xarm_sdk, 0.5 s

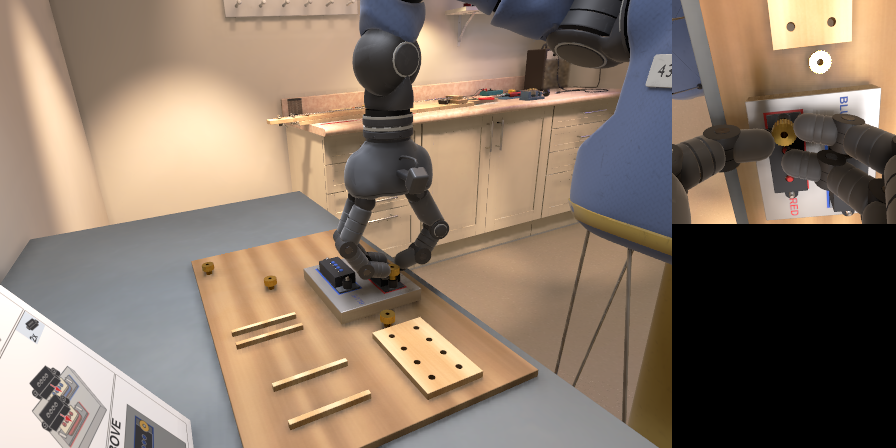R 521 -126 55, 0 0 -100, 99 -10 0, 9, tips 0 -19 158, 15 16 160, -15 9 160. Camera 749 333 319, -30 -89 -36, -94 34 -6
arm.set_servo_cartesian([520.9, -126.4, 54.7, 179.9, -0.1, 84.2])
arm.set_gripper_position(50)
arm.move_thumb(0.0, -18.7, 158.4)
arm.move_index(15.2, 16.3, 160.1)
arm.move_middle(-15.2, 9.3, 160.0)

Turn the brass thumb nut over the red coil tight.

arm.set_servo_cartesian([516.0, -124.0, 54.6, 179.8, -0.2, 44.8])
arm.set_gripper_position(0)
arm.move_thumb(0.0, -7.0, 152.9)
arm.move_index(15.2, 6.1, 156.0)
arm.move_middle(-15.2, 2.6, 155.6)
